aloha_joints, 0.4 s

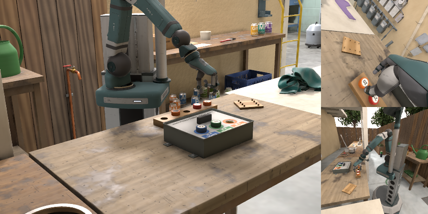R joints -66 2 128 12 -2, 237 424 83, 2 0 -100, 38 92 1, 27, tips 15 17 125, 15 76 125, 6 43 74. Torso joints 491. Base. Camera 1771 571 511, -93 -21 -30, -21 98 -3
[-1.145, 0.040, 2.236, 0.213, -0.039, 0.29, 0.015, 0.017, 0.125, 0.015, 0.076, 0.125, 0.006, 0.043, 0.074, 0.491, 0.000, 0.000, 0.000]

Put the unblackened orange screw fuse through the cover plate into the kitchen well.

[-1.145, 0.107, 2.273, 0.111, -0.039, 0.29, 0.015, 0.017, 0.124, 0.015, 0.076, 0.125, 0.006, 0.044, 0.074, 0.491, 0.000, 0.000, 0.000]
